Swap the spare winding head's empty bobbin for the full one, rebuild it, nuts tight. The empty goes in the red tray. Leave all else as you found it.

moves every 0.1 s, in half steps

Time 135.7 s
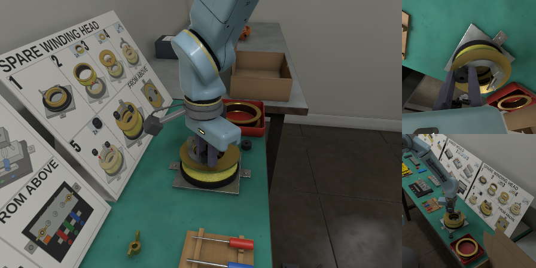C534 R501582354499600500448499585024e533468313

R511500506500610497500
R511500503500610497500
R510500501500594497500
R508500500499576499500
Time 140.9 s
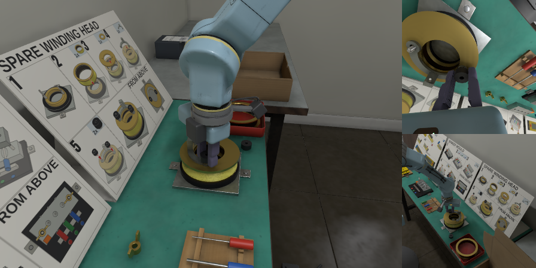C534 R504582349500600500548500412024e556470332

R489500494500612497500e470492476
R489500497501610499500
R489500500501610499500
R489500503501612499500
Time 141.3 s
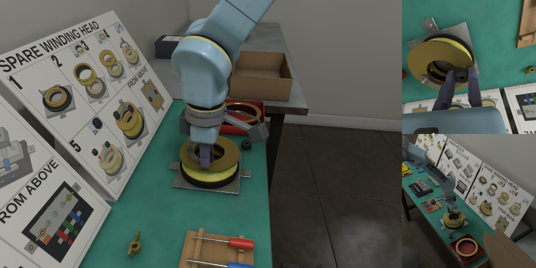C534 R502582349500600500467500406024e550468326

R489500506500610497500
R490500507500612497500
R491500508501610499500
R493500510501608499500
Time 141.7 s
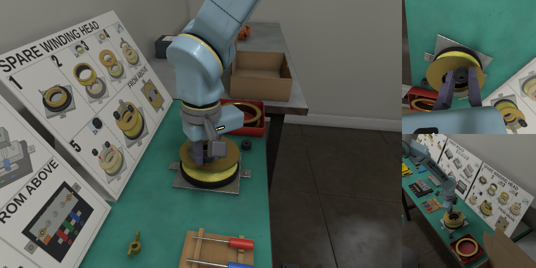C534 R500582350499600499407499464024e542467321

R497500511500608497500e473502481
R498500513500610497500e475502483
R501500513500612497500e473502479
R503502511500610497500e472502477
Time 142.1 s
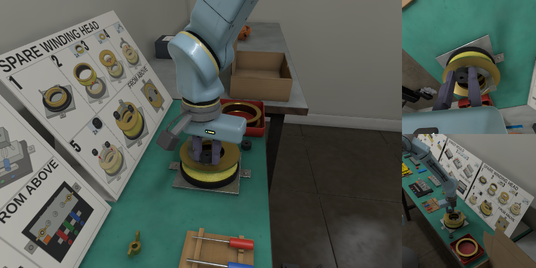C534 R500582353499600500411499545024e537467316

R504502510500602497500e472502477
R504500507500588497500e476504481
R506502506500578497500
R507502504500576497500
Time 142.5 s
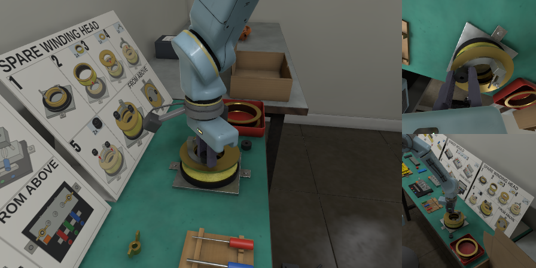C534 R501582354500600500456500590024e532468312

R508502503500580497500
R507500501499582499500
R508500500500582500500
R510502499500576500500
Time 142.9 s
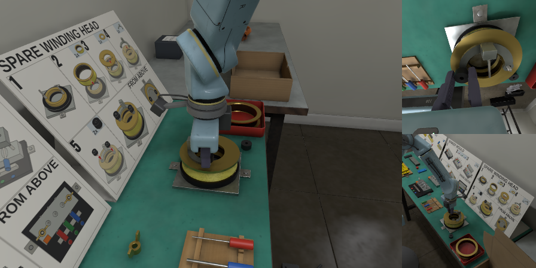C534 R503582355500600500514500599024e528468308

R507502499500558500500
R504502499499532499500
hold
hold
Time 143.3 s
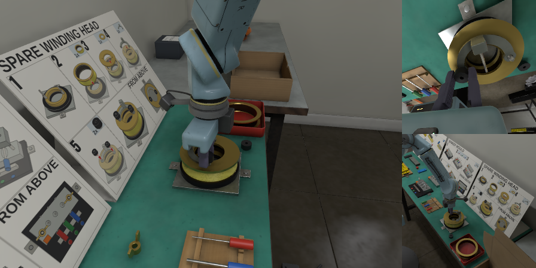C534 R504582355500600500532500595024e526469306

R500500500500502500510
R500500500500502500506
hold
hold
hold
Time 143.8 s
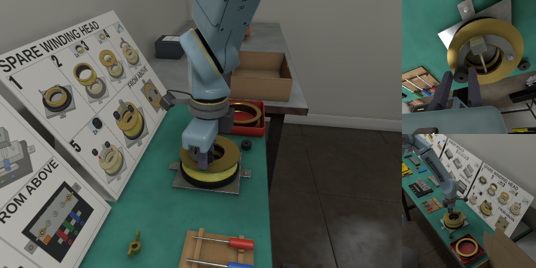C534 R504582355500600500533500594030e526469306

R501494501
R503486503
R501468504e518484493
R500452503500496500500
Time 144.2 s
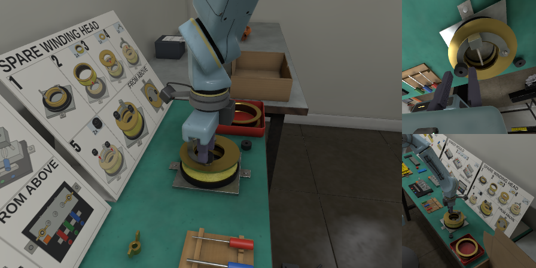C534 R504577355500600500533500594030e528467305

R507454513500468500500
R511468526500434500500
R511484531499414501500
R511494526499404501500
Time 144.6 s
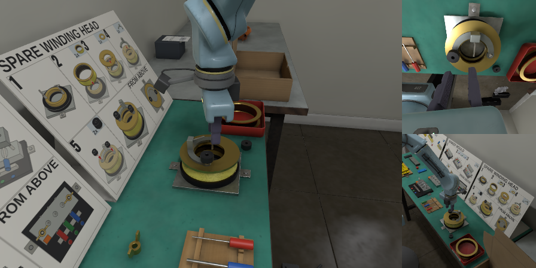C534 R506570360500600500482500598030e535464307

R510498524500398500500
R513500521500398500500
R513502518500402500500
R514500517499400501500e538500533
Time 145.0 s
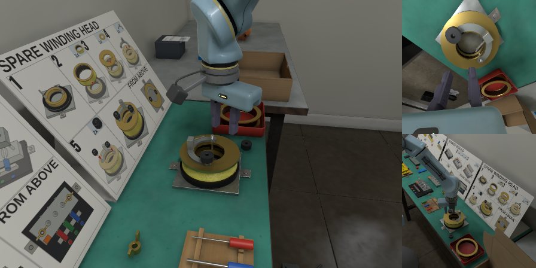C534 R509570364500600500424500565030e541464314

R517500514499398501500e541500533
R520500514500398500500e539500529
R521502513500398500500e537500526
R525504514499400501500
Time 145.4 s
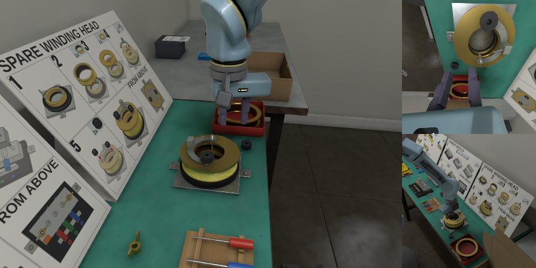C534 R513571367501600500400501493030e550464321

R528506514499400501500
R528506514500400503500
R530510516500398503500
R534514517500398500500
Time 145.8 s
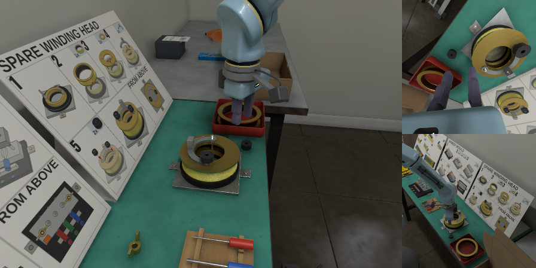C534 R520573371500600500441500420030e559465327

R532518516500400500500
R531522514500398500500
R530526516500400500500e544522539
R525530517499402501500
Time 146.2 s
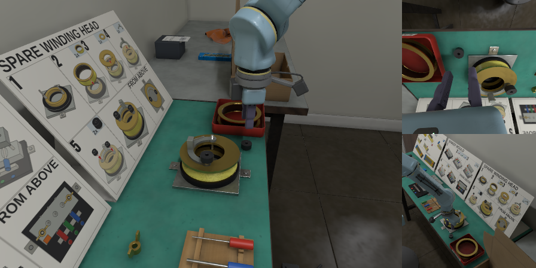C534 R527578375501600500514500401030e567469334

R523540514499406501500
R515548513500420503500
R508546506501450501500
R504536501
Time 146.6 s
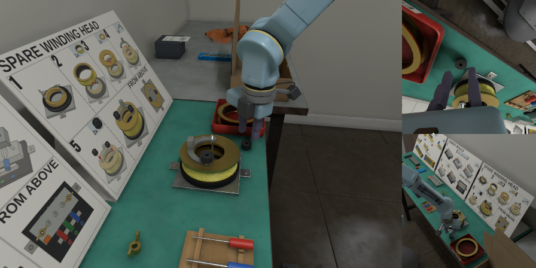C534 R530588377500600500559500419030e572475342

R499520499
R500508500
hold
hold
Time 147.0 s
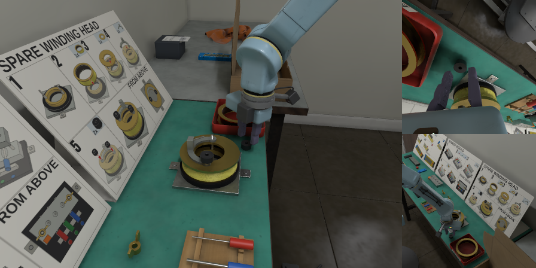C534 R530589377500600500558500419030e571477343

R500510500
R500522503
R500526503
R499524501
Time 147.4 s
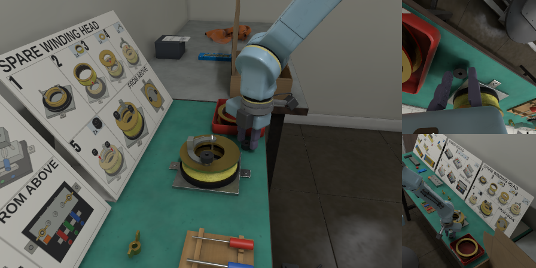C534 R530594377500600500558500419030e570479345

R497518503
R496510504
R499504504
hold
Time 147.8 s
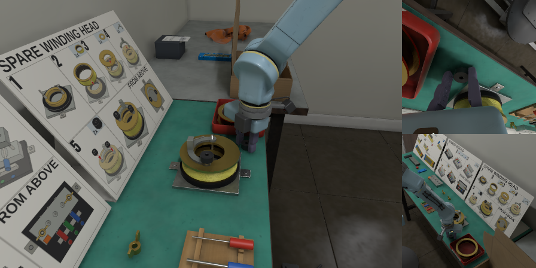C534 R529596378500600500558500419030e569481347

hold
R500500500500500500469
hold
hold
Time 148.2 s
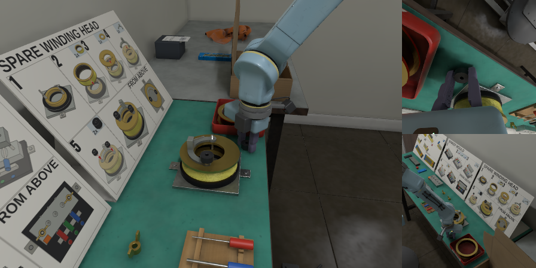C534 R529596378500600500558500419025e569481347

hold
hold
hold
hold
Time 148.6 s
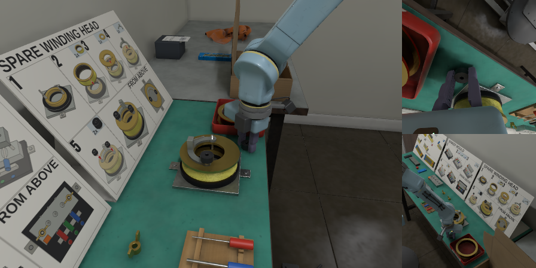C534 R529596378500600500558500419024e569481347

hold
R500480500
R500460500
R500446500
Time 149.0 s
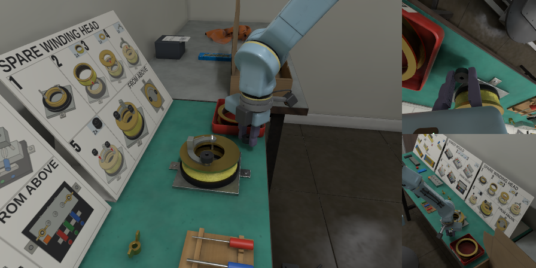C534 R529590378500600500558500419024e570478345

R499440499499496499500
R496430499499476499500
R489424497499454501500
R466432488499436501500
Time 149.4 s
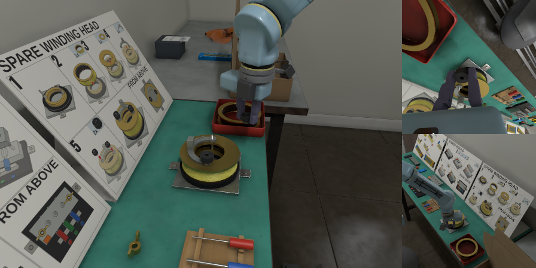C534 R527574377500600500577500436024e575471338

R441450480500424500500e497496494
R424484474500420500500
R425514475499424501500
R446536483499444501500
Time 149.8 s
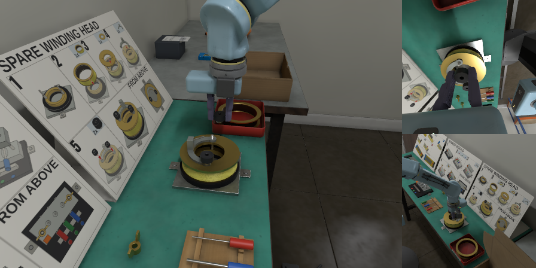C534 R511573372500600500599500488024e571474340

R475542491500466500500
R490528496500484500500
hold
hold
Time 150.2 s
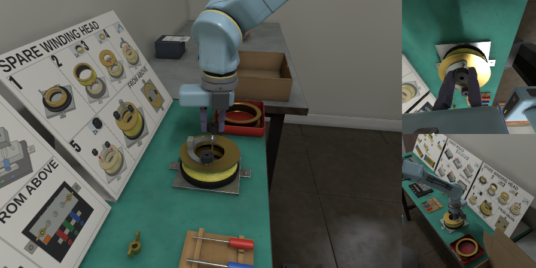C534 R509577371500600500600500499024e568477343

hold
R500506503
R500510503
R500510503
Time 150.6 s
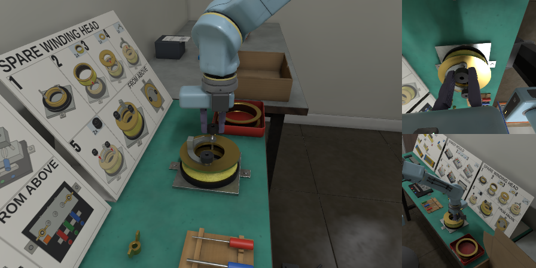C534 R509579372500600500600500498024e568478344

R500508500
R500512500
R500514500
R500510500
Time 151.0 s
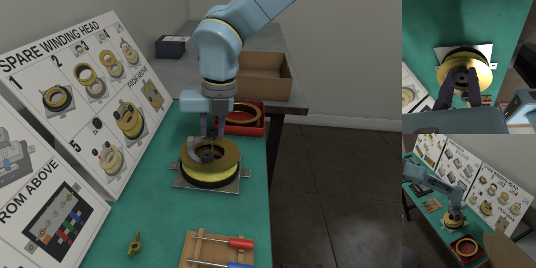C534 R509581371500600500600500498024e567479345

hold
hold
R501504496500538500500
R501504493500576500500
R500504492501594499500
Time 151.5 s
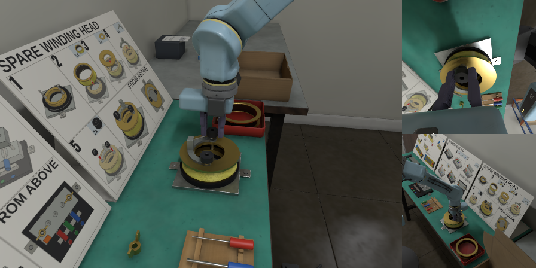C534 R509581371500600500596500471024e565478343

R497504491501604499500e473486481
R494504491501610499500
R493506493500614497500
R492506494500614497500
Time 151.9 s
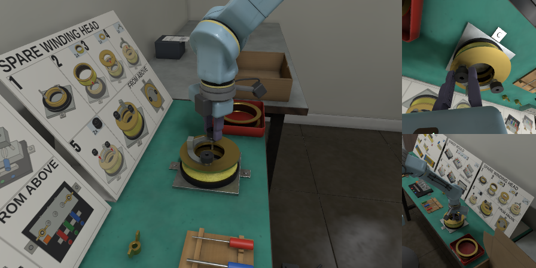C534 R508581369499600500545500411024e559474338

R492506497500612497500
R492506500500612497500
R490506501500614497500
R490506504499614499500
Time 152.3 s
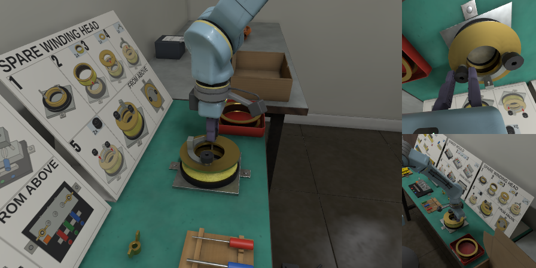C534 R505581368499600500462500408024e550472332

R493506507499612499500
R494506508499614499500e466504486
R496506510499612499500e470506487
R497506511499614499500e466506486
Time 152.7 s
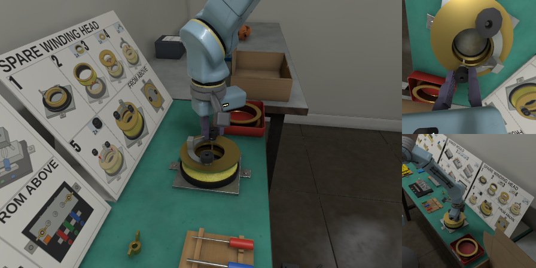C534 R503581370499600501406500467024e543472328

R500506511499614499500e466508486
R503506511499614499500
R506506511499614499500
R507506510499612499500
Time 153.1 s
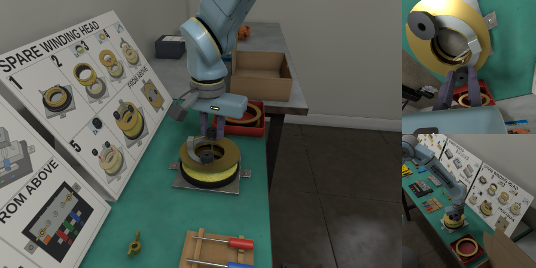C534 R503581373500600501413499550024e536473324

R510506510499612499500
R510506507499610499500
R513506504499612499500
R514506503499614499500e470510484
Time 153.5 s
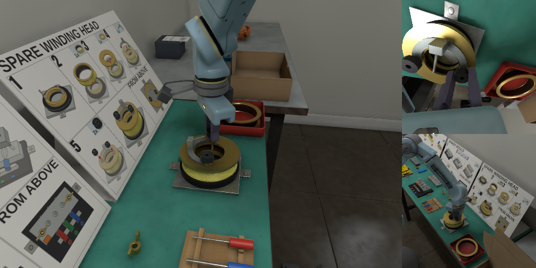C534 R505581374500600501479499598024e529474319

R514506500499612499500
R513506499499604499500
R511506497499594499500
R507506499499558499500
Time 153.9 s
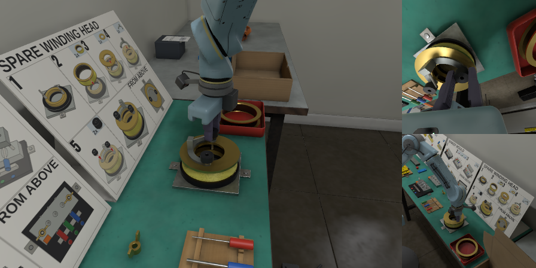C534 R508581374500600501554500584024e523476314

hold
hold
R504504501499502499510
R507502504499496499507
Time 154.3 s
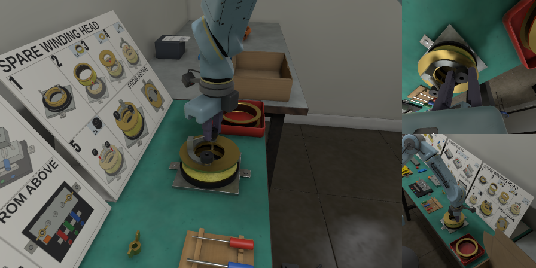C534 R508581374500600500561500579027e522476314

R501500504499470501500
R493498504499438501500
R490498504500414500500
R486500503500398500500e532492524
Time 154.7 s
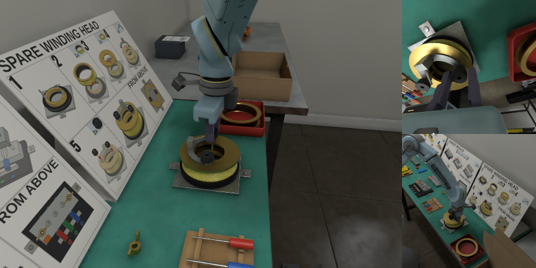C534 R507581375500600500524500597031e525475317

R486500500500388500500
R486500497499390501500
R486500494499392501500
R489500491501392501500
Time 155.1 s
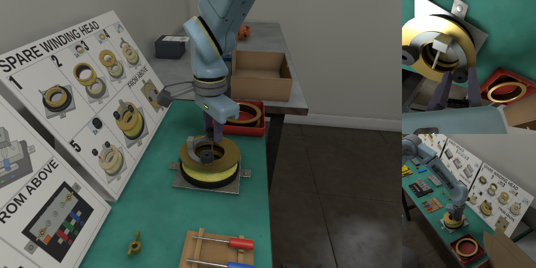C534 R504581375500600499452500587031e532474322

R490500487501390501500
R493500487499390501500
R496500487499390501500e534496523
R500500486500388500500e535496521
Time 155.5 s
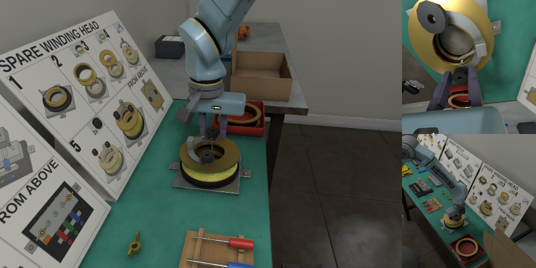C534 R503581372500600500401500511031e539473326

R503500486500390500500
R506500486500388500500
R507500487500388500500
R510500490499390501500
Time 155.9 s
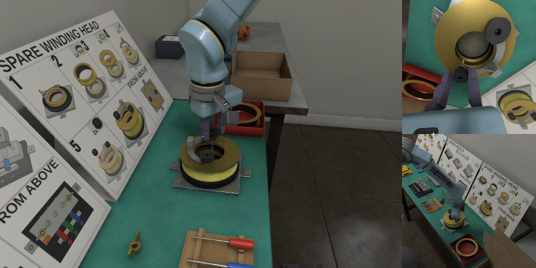C534 R503581369500600500426500433031e546472330

R513500493499390501500
R514500494500388500500
R516500496500388500500e541506524
R514500500499388501500
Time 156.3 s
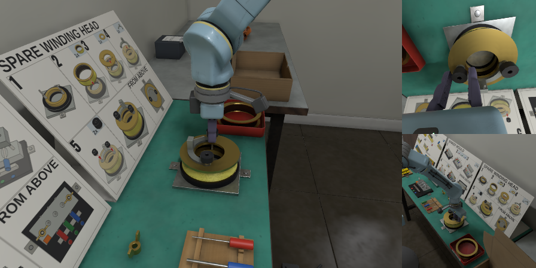C534 R506581367501600500503500400031e554473335

R514500506499392501500
R513500507499392501500
R513500510499390501500
R510500510499394501500
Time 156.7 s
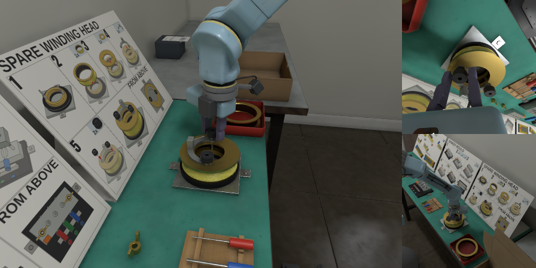C534 R509581369500600500576500435031e562475340

R504500510500408500500
R501502510501426501500
R499500507499454501500
hold
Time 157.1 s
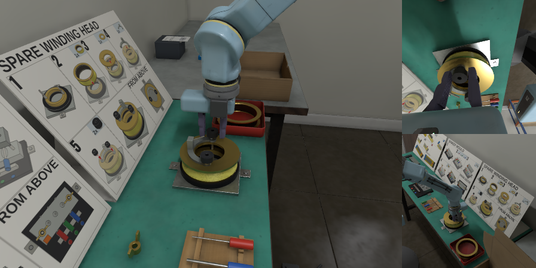C534 R510581371500600500599500486031e566478343

R500500500500498500500
hold
R500500500500502500469
R497500500e503504506
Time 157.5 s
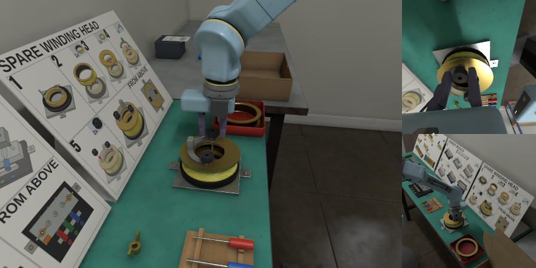C534 R510581371500600500599500486030e566478344

R496500499500504500500
R499502496500528500500
R499502493500558500500
R497502491501584499500
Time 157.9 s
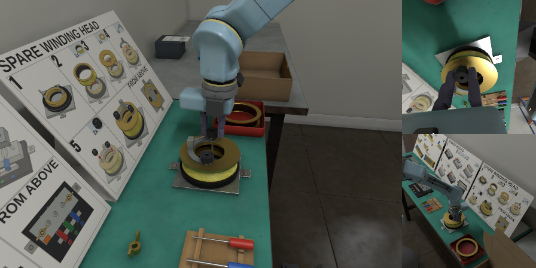C534 R509581370500600500594500465024e565477343

R496502490501600499500
R493502490501606499500
R492502491500608497500
R490502493499612499500
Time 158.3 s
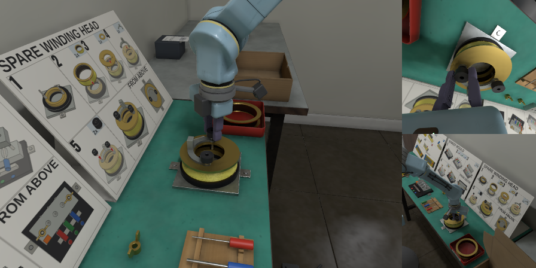C534 R507581369500600500541500409024e558474337

R489502497500614497500e466494480
R489502500500612497500
R489502503499612499500
R490502504499614499500
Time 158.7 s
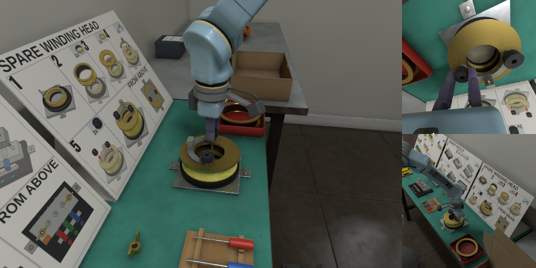C534 R505581368500600500458500409024e551472333

R490502507499610499500
R493502510499610499500
R494502511499610499500
R497502511499612499500
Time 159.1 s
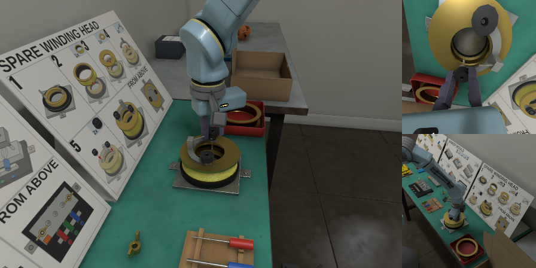C534 R503581370500600500404500472024e543472328

R500502511500610497500
R503502511500612497500e472506486
R506502511499612499500
R508504511499612499500
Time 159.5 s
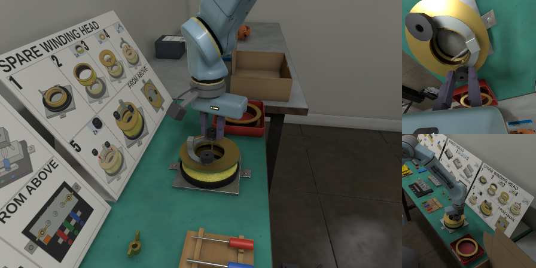C534 R503581373499600500415499553024e536473324

R510504510500610497500
R511504506500610497500
R513504504499610499500
R513504502499610499500
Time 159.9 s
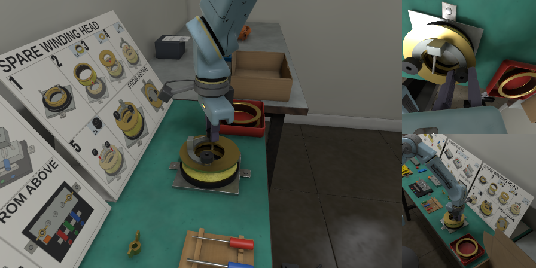C534 R505581374499600500484499599024e529474319

R514504500499610499500
R511504497499598499500e473508481
R510504496497582497500
R507504496499548499500
